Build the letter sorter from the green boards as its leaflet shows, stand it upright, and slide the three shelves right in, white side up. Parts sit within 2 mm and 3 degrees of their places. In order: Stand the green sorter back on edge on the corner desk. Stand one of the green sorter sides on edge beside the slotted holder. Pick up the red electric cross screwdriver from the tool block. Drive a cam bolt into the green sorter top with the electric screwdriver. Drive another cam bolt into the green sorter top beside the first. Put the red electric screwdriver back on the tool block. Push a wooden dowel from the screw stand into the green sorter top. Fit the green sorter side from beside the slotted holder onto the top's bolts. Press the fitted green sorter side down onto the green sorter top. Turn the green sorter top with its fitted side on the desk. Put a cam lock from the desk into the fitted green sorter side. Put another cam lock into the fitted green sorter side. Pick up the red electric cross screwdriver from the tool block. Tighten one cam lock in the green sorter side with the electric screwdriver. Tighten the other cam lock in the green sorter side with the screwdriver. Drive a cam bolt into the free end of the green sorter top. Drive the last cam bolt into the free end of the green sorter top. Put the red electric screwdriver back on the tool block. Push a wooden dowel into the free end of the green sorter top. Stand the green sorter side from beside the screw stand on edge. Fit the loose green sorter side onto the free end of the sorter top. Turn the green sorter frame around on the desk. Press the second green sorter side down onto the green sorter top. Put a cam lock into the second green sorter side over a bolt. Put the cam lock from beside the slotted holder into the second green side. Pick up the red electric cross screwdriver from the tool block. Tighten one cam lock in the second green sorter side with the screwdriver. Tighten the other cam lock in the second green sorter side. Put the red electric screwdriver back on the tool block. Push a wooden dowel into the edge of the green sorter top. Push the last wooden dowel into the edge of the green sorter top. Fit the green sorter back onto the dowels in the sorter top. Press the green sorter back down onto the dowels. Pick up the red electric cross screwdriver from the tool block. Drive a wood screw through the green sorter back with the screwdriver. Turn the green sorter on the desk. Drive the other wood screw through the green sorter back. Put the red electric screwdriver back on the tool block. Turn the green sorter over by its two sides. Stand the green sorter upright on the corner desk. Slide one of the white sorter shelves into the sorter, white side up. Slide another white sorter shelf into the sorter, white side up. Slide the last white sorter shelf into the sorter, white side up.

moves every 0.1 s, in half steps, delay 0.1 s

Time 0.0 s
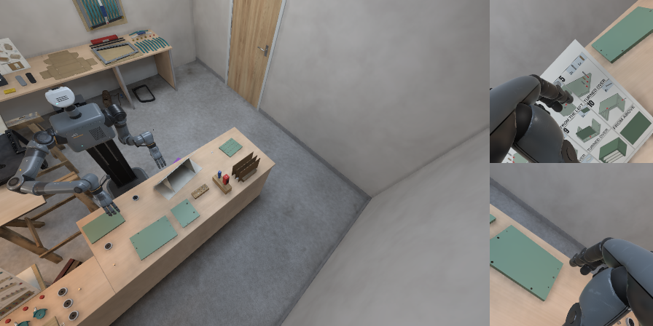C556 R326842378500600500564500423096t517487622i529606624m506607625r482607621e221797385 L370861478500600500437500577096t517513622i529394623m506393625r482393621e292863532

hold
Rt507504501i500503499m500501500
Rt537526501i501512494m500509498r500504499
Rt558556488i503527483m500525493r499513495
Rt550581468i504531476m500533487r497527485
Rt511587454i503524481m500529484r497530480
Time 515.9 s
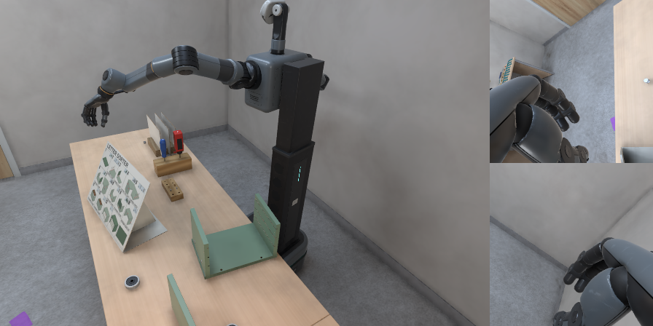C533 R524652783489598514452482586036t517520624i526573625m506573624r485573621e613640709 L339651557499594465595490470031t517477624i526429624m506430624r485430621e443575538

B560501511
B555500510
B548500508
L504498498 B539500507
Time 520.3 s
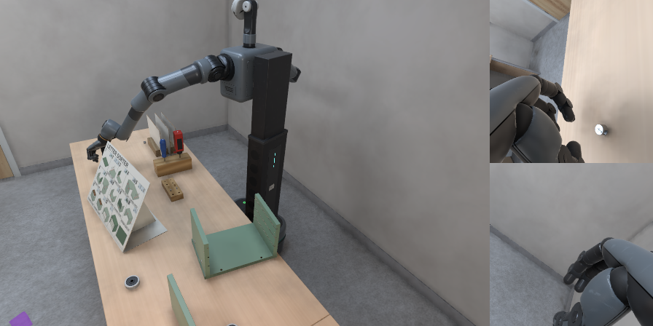C533 R486652810489598514448482584036t517520624i526573625m506573624r485573621e579640741 L314724585500593465596489473014t517475608i526434608m506456575r487460567e402618576

Li500499500
hold
hold
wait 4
L498498500500490500500
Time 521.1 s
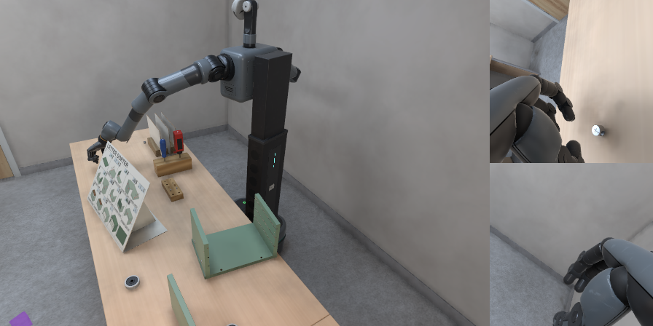C533 R486652810489598514448482584036t517520624i526573625m506573624r485573621e579640741 L313725585500594465596490472014t517474608i526433609m506456575r487460567e402619576

L498498500498478500500
L496500502498468500500
L495500505500462500500
L496500502500468500500
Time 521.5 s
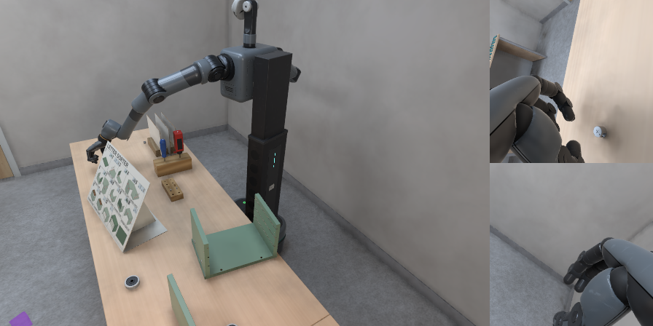C533 R486652810489598514448482584036t517520624i526573625m506573624r485573621e579640741 L313724586508593465599490495014t517474608i526433609m506456575r487460567e401621579

L496500502500478500500
hold
L500498500498496500500
hold
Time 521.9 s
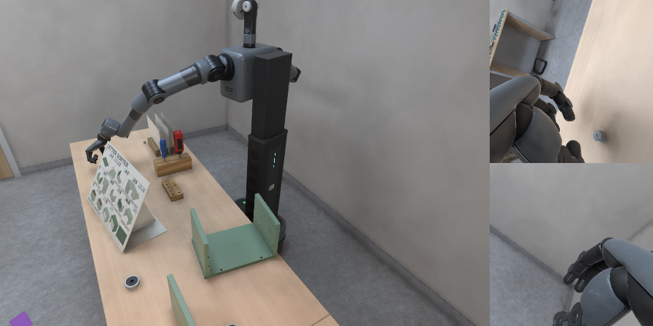C533 R486652810489598514448482584036t517520624i526573625m506573624r485573621e579640741 L312724586511593466599490505014t517474608i526433609m506456575r487460567e400622581

hold
L502516500
L502530498
L502536498502502500500
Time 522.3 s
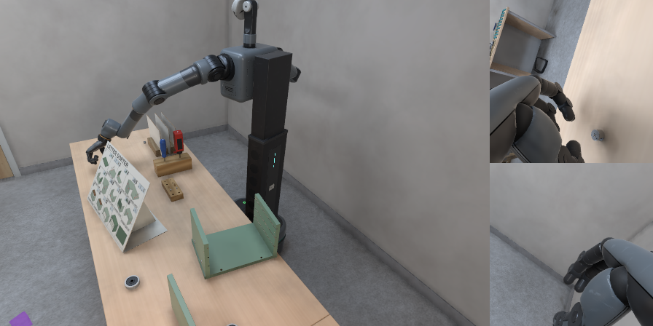C533 R486652810489598514448482584036t517520624i526573625m506573624r485573621e579640741 L313727586511593466599490505014t517474608i526433609m506456575r487460567e401623582

L500534500
L500528500
L500520500
L500510500
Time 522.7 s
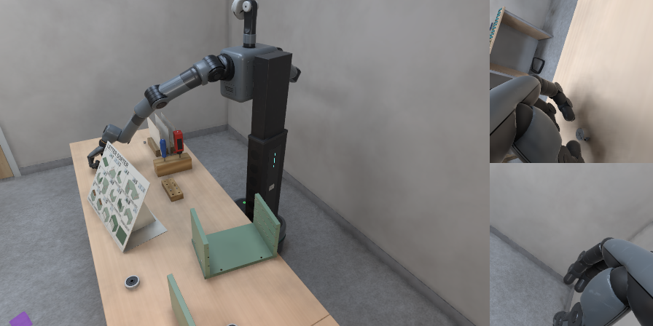C533 R486652810489598514448482584036t517520624i526573625m506573624r485573621e579640741 L313734586511593466599490504014t517474608i526433609m506456575r487460567e401630586

hold
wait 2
L500502500
L500506500
L500508500
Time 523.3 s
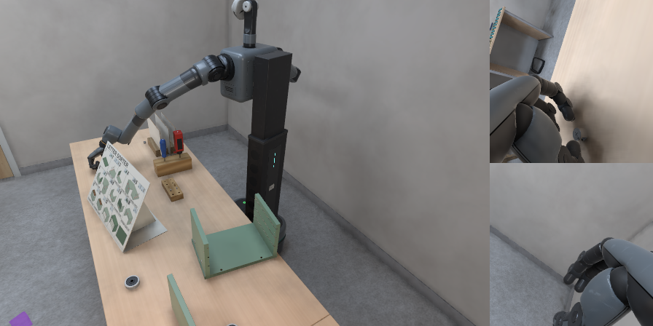C533 R486652810489598514448482584036t517520624i526573625m506573624r485573621e579640741 L313734586511594466599490504014t517474608i526433609m506456575r487460567e402631587

L500508500
L500510500
L500500500
hold
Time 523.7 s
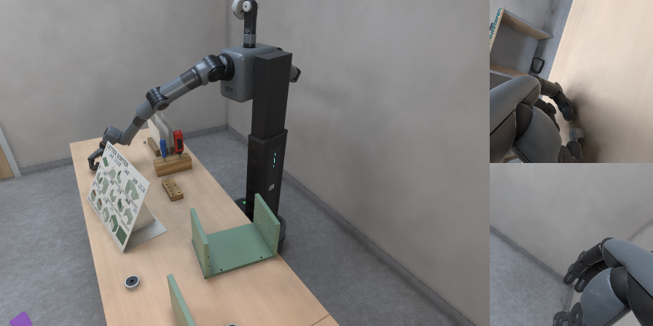C533 R486652810489598514448482584036t517520624i526573625m506573624r485573621e579640741 L312736586511594466599490504013t517474608i526434608m506456575r487460567e402633588

hold
hold
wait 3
L502498500
L502496502
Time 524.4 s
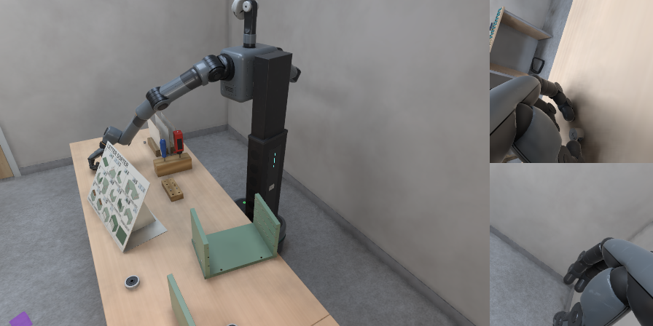C533 R486652810489598514448482584036t517520624i526573625m506573624r485573621e579640741 L313736586511594466599490504014t517474608i526433609m506456575r487460567e402632588

L502494502
L502496502
L502498502
hold
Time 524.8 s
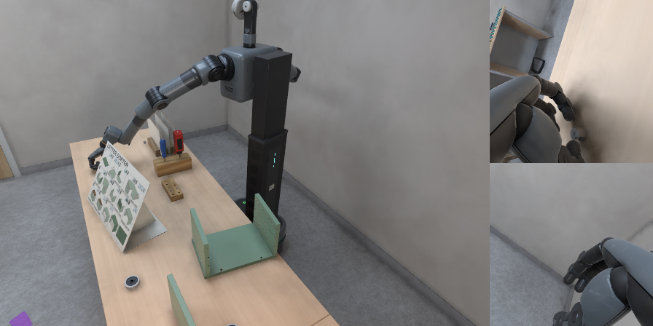C533 R486652810489598514448482584036t517520624i526573625m506573624r485573621e579640741 L313735586511594466599490504014t517474608i526433609m506456575r487460567e402631587

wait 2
Lt500495500i500505500
hold
Li500505500
Li500505500
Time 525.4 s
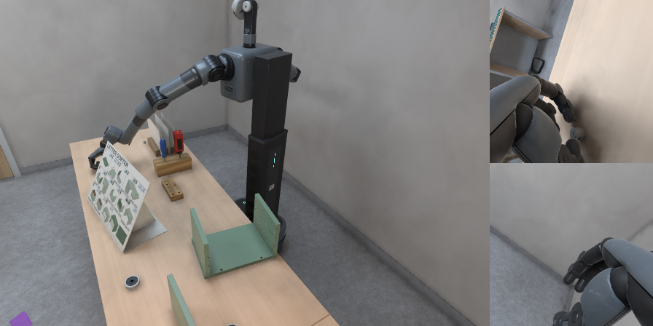C533 R486652810489598514448482584036t517520624i526573625m506573624r485573621e579640741 L313735586511594466599490504007t517470608i525437609m506456575r487460567e402631587

Lt500499500i500505500
Lt500499500i500505500
Lt500498500i500505500
Lt500496500i500505500
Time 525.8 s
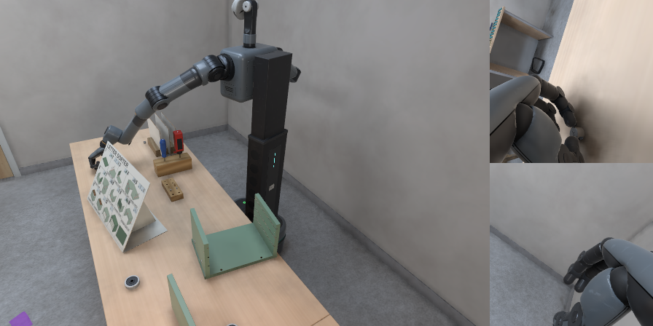C533 R486652810489598514448482584036t517520624i526573625m506573624r485573621e579640741 L313735586511594466599490504003t517469608i525443609m506456575r487460567e402631587

Lt500501500i500501500
Lt501497498i500503498r500500499
Lt501495497i500504496m500500497r500500497
Lt501494497i500505497
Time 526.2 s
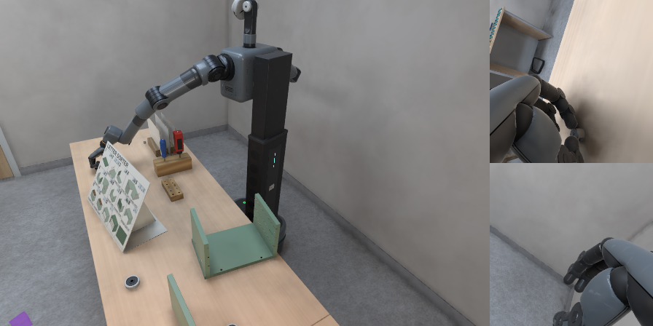C533 R486652810489598514448482584036t517520624i526573625m506573624r485573621e579640741 L313735586511594466599490504002t517469608i525445609m506456575r487460567e402631587

Lt501492497i500507496m500500497r500500497
Lm500500497r500500497
Lt501491497i499508496m500500497r500500497
Lt501491496m500500497r500500497
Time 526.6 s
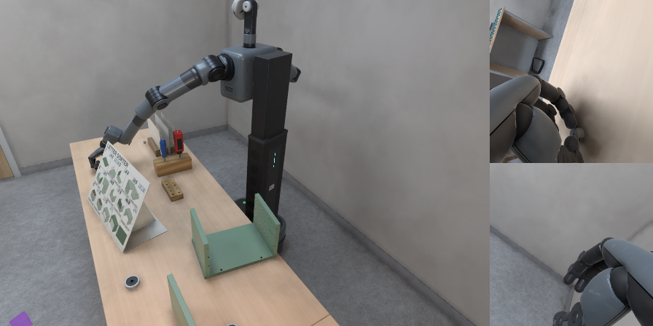C533 R486652810489598514448482584036t517520624i526573625m506573624r485573621e579640741 L313735586511594466599490504002t517468608i525444609m506456571r487459563e402631587

hold
Lm500500497r500499497
hold
hold
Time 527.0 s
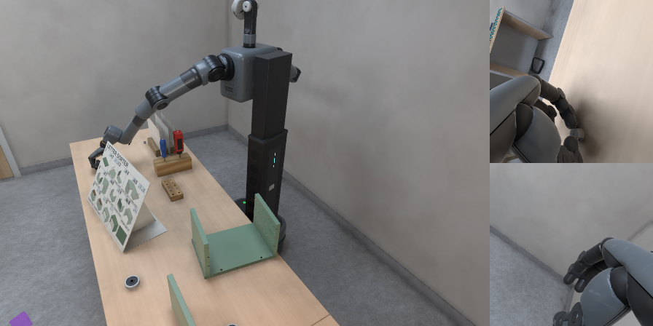C533 R486652810489598514448482584036t517520624i526573625m506573624r485573621e579640741 L313735586511594466599490504002t517468608i525444609m506456567r487459559e402631587

Lt502491496m500500497r500499498
hold
L500494500
L500486500
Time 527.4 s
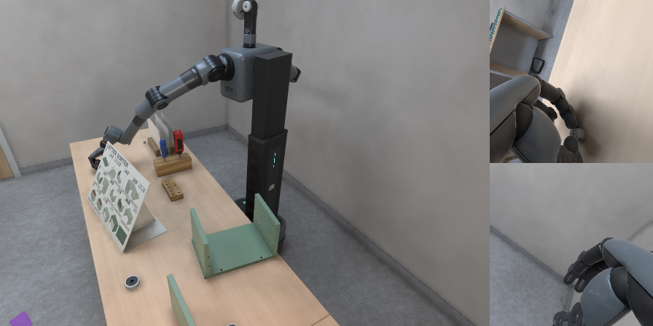C533 R486652810489598514448482584036t517520624i526573625m506573624r485573621e579640741 L313734587511594466599490504002t517468608i525444609m506456564r486458556e402631586

L500474498
L500466500
L501452508502498500500
L505440522508496501500
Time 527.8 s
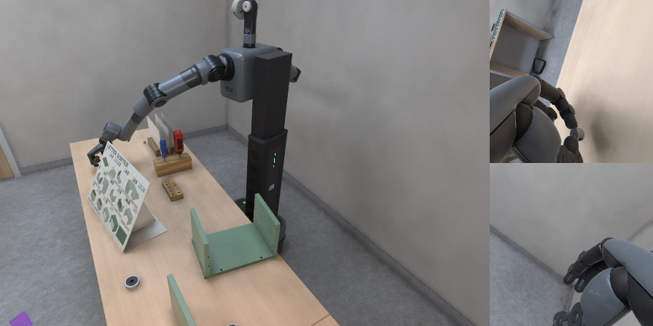C533 R486652810489598514448482584036t517520624i526573625m506573624r485573621e579640741 L313727587511594467599490505002t517468608i525444609m506456563r486458556e401624581

L510448547520494500500
L518474580536488498500
L522490602546484497500
L521490606548484494500e498488498
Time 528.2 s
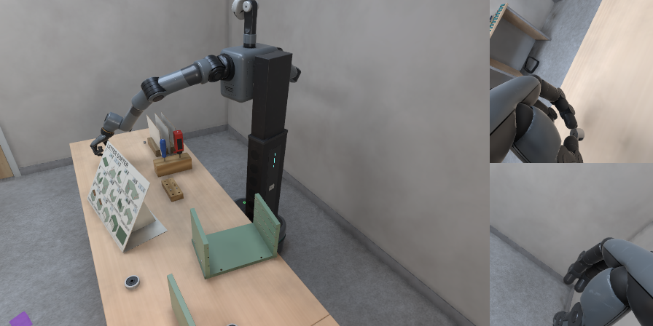C533 R486652810489598514448482584036t517520624i526573625m506573624r485573621e579640741 L316720601513598487599488509002t517468608i525444609m506456563r486458556e401618577

L519480609550484494500
L519470607548484496500
L518460603548484494500
L517450597548484494500
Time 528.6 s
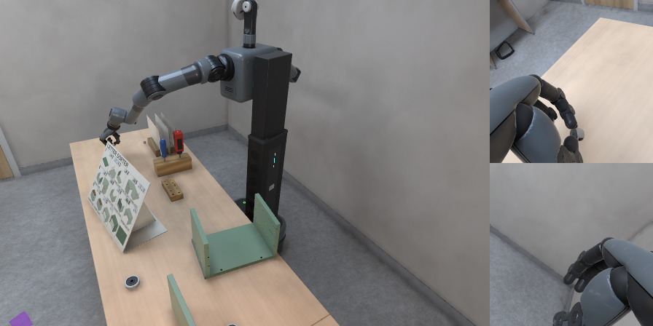C533 R486652810489598514448482584036t517520624i526573625m506573624r485573621e579641741 L320715626515596524597481516002t517468608i525444609m506456563r486458556e401616576

L515442593546484495500
L515436589545486493500
L514426585545488491500
L515420579543488491500
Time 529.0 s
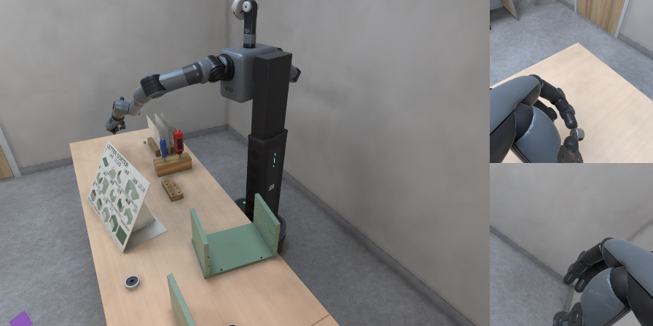C533 R486652810489598514448482584036t517520624i526573625m506573624r485573621e579641741 L323701648514581557594470518002t517468608i525444609m506456563r486458556e402613574

L515414573543490493500e501476492
L516410567543490491500
L515406561541490491500
L517404554541492491500
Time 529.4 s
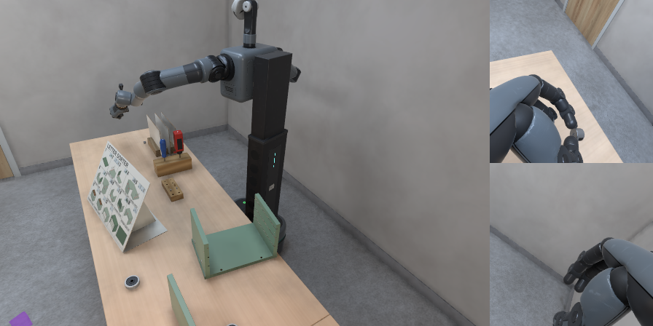C533 R486652810489598514448482584036t517520624i526573625m506573624r485573621e579640741 L326681664513557581590459515002t517468608i525444609m506456563r486458556e403608572

L518404546539494491500
L517408538535496492500
L516424530527496493500
L511446521520498496500
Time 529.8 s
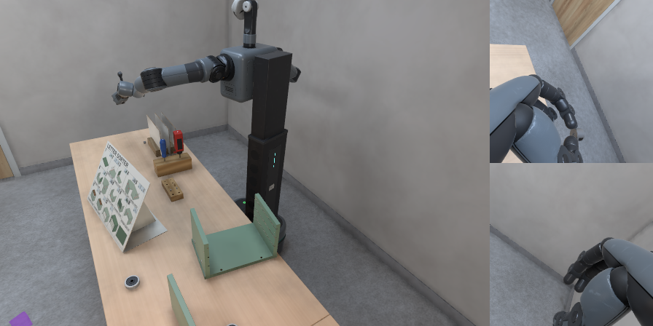C533 R486652810489598514448482584036t517520624i526573625m506573624r485573621e579641741 L330659674511532594587450506002t517468608i525444609m506456563r486458556e405604569

L507470511512500497500
L502488504506500499500
hold
hold
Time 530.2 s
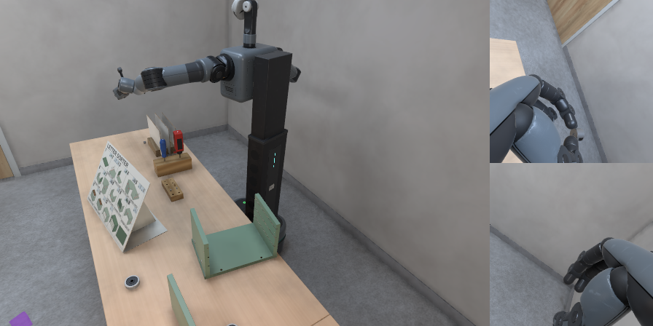C533 R486652810489598514448482584036t517520624i526573625m506573624r485573621e579641741 L331654677511524596586449503002t517468608i525444609m506456563r486458556e406603567

Lt503491496i499509494m500499500r500499500
B496500500
B485500500
B470500499
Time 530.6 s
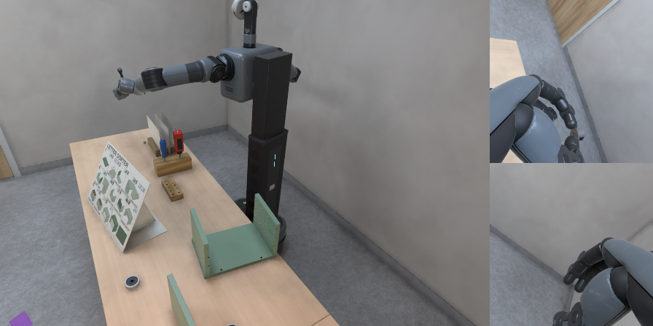C533 R486653809489599513448483584036t517520624i526573625m506573624r485573621e580641739 L332654675511525596586448504002t518469608i525445609m506455563r486457556e408603565

B456500498
B448500498
B445500498
B450500498
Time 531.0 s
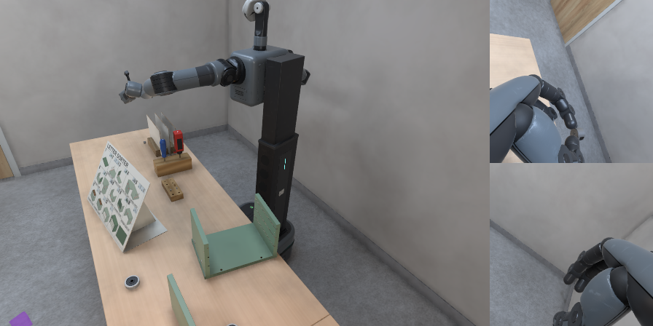C533 R501652796489598514448482584036t517520624i526573625m506573624r485573621e592640729 L347653662511524596586449503002t518469608i525445609m506455563r486457556e419603555

B459500498
B471500499
B487500499
B498500494
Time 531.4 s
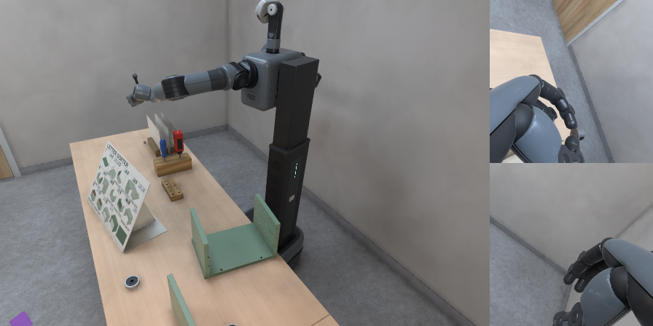C533 R515651784488598514449482584036t517520624i526573625m506573624r485573621e606641715 L359653651511524596586449503002t518469608i525445609m506455563r486457556e433603543

B501500483
B501500468
R506500501 L504498504 B500500454
B500500443
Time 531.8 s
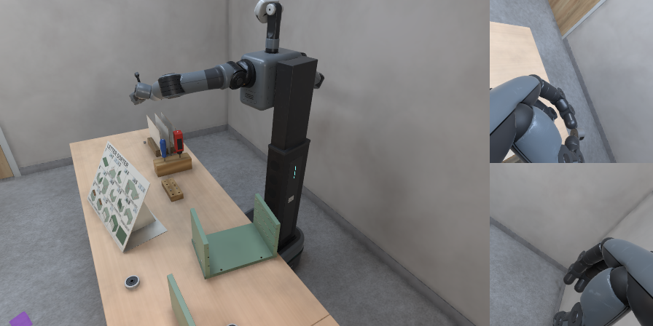C533 R528652787490598515456483588036t517520624i526573625m506573624r485573621e615640709 L362654669520524595586449495002t518469608i525445609m506455563r486457556e427604553

L506496501 B500500436
R502500500 L500500504 B500500430
B500500427
B500500426
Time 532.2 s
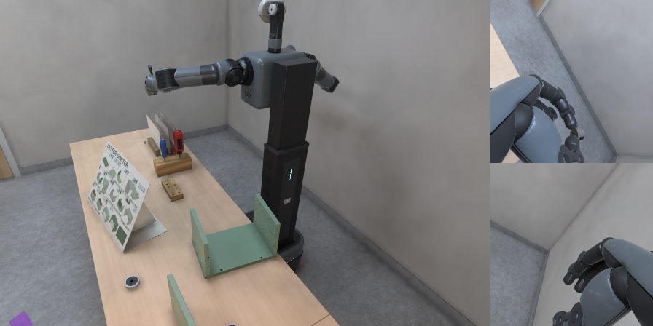C533 R565652786493598516475482595036t517520624i526573625m506573624r485573621e633640692 L378654705539525589583449478002t518469608i525445609m506455563r486457556e416604578

B500500430
B500500437
B499500446
L498500498 B499500456
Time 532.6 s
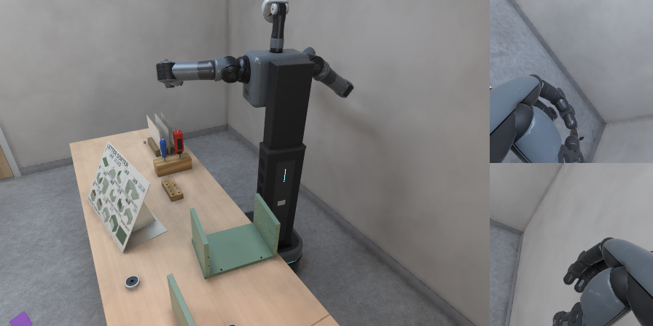C533 R599652778496598517494482598036t517520624i526573625m506573624r485573621e647641673 L399654736556525579577449462002t518469608i525445609m506455563r486457556e412604604

R496498500 L496500496 B500500469
R496498500 B500500484
R494500501 L496500496 B503500496
R496500500 B514500501
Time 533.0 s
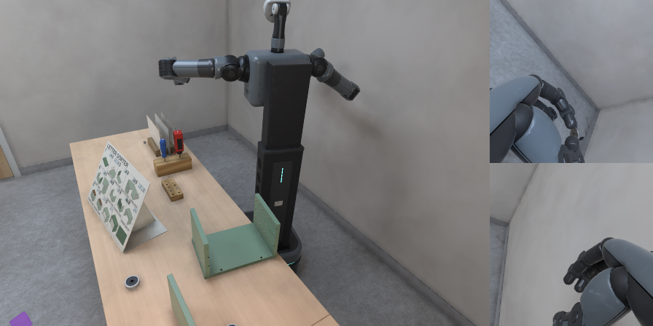C533 R609652775498598518500482598036t517520624i526573625m506573624r485573621e650641667 L406653744560524576574449457002t518469608i525445609m506455563r486457556e411604612

L498502500 B529500501
B542500501
B551500501
B555500501
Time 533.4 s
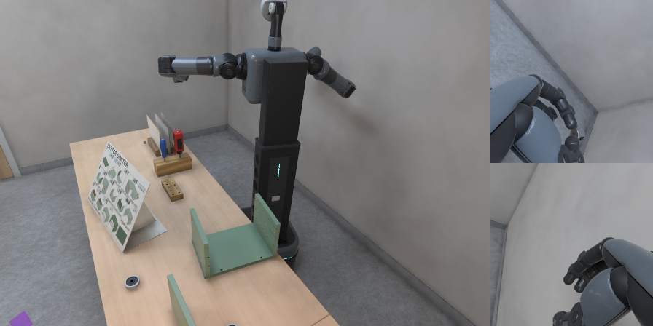C533 R605652788498598518500482598036t517520624i526573625m506573624r485573621e647641677 L403653757560524576575449457002t518469608i525445609m506455563r486457556e409603623

B554500500
B546500500
B534500500
B520500500
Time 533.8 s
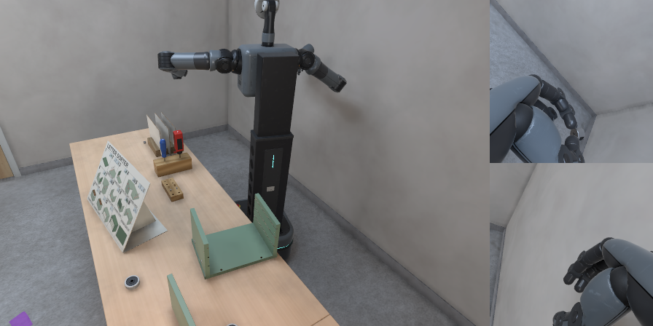C533 R599653811498598517500483599036t517520624i526573625m506573624r485573621e641641700 L397654780560525576574448457002t518469608i525445609m506455563r486457556e403603645

B507500501
B500500504
B499500508
B499500513
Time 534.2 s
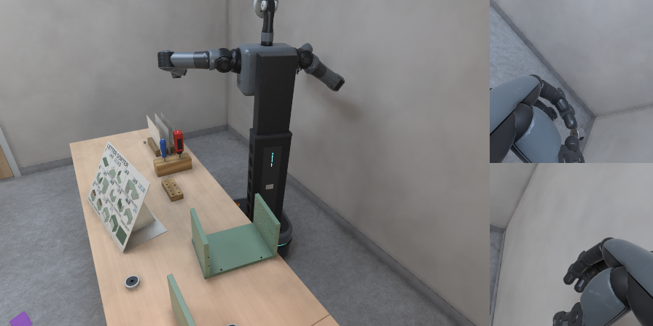C533 R596652813497598518499482598036t517520624i526573625m506573624r485573621e639640706 L395653779559524577575449458002t518469608i525445609m506455563r486457556e401603648

B500500519
B500500524
R498500500 B500500528
L500498496t500491496i499508496 B500500532
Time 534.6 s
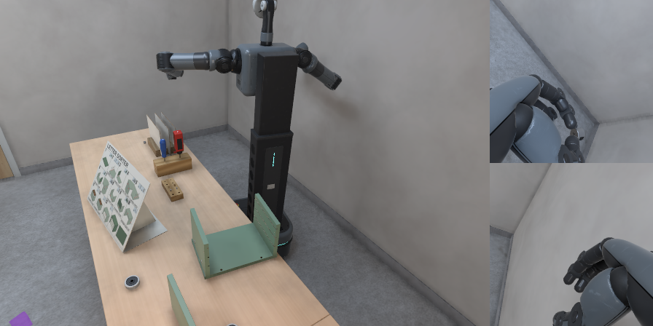C533 R585652818496598517492483598036t517520624i526573625m506573624r485573621e635641713 L386654770554525580578449464002t518469608i525445609m506455563r486457556e402603639

L500498496 B500500537
R498500500 L498500498 B500500541
B500500545
B500500549
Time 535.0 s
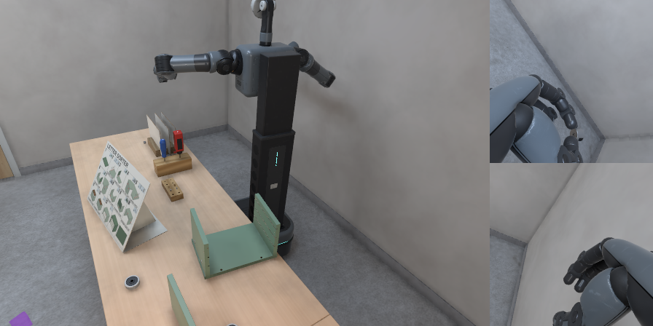C533 R564652823494598517480482596036t517520624i526573625m506573624r485573621e627641725 L372654751544525587582449473002t516468608i525444610m506455563r486457556e405603623

B500500553
R500498498 B500500557
B500500561
L500500498 B500500564
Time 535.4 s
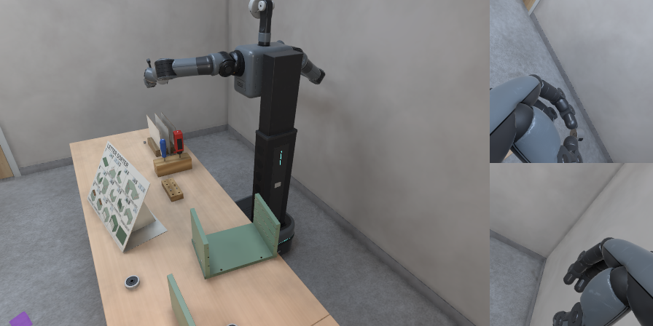C533 R534652825491598516464482592036t517520624i526573625m506573624r485573621e613641740 L358654722528525593585449488002t516468608i525444610m506455563r486457556e411603601

B500500567
B500500570
B500500573
B500500575
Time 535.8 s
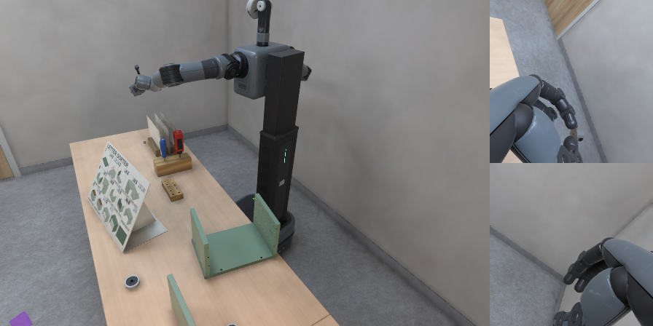C533 R502652823489598514448482583036t517520624i526573625m506573624r485573621e598641752 L348654688511525596586449504002t516468608i525444610m506455563r486457556e421603583

B500500578
L500498498 B500500580
R498500498 B500500582
B500500584
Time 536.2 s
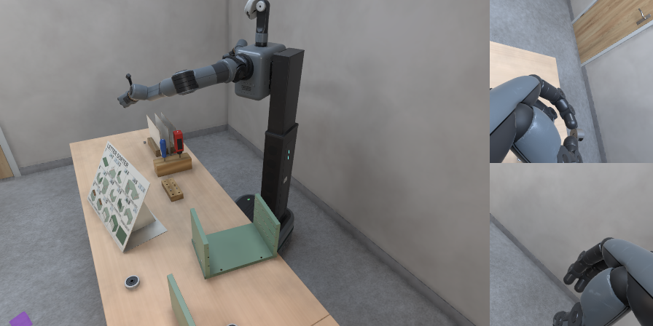C533 R457652808485598510427482566036t517520624i526573625m506573624r485573621e565641767 L345654637485525596582449526002t516468608i525444610m506455563r486457556e446602553

Lt503491496i499509494 B500500584
L502500500500498500500 B501500586
B501500586
B500500587
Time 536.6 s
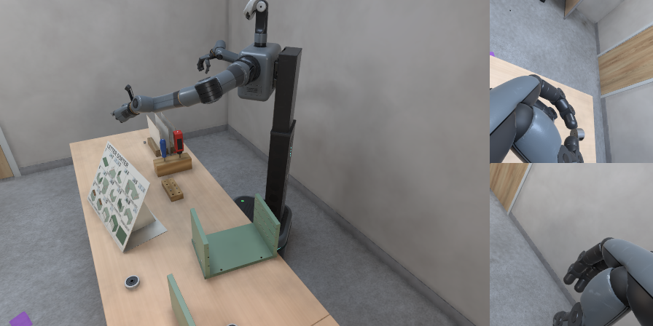C533 R423652787484598507414482548036t517520624i526573625m506573624r485573621e542641771 L353654595463525589573449545002t517468608i525445609m506455563r486457556e467603538

B500500587
R502498500 B500500587
B500500586
B500500585
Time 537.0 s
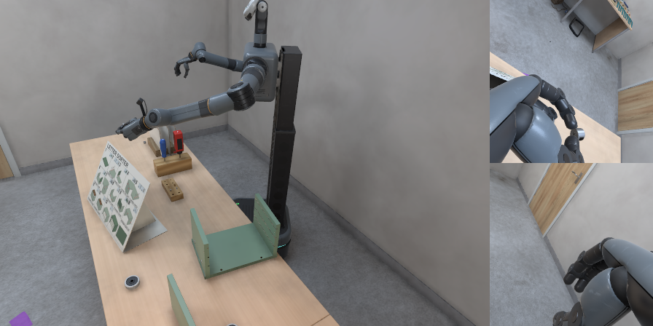C533 R388652749482598502404482521036t517520624i526573625m506573624r485573621e503641768 L377654545438525575557449564002t518468608i525445609m506455563r486457556e508604523

B500500584
B500500583
B500500583
B500500581
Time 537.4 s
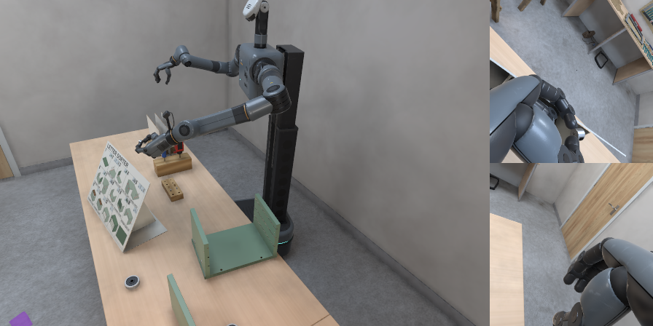C533 R369652710483598497402482496036t517520624i526573625m506573624r485573621e475641756 L409654509421525557539449576002t518468608i525445609m506455563r486457556e541604521

B500500579
B500500576
R500500502 B500500573
B500500571
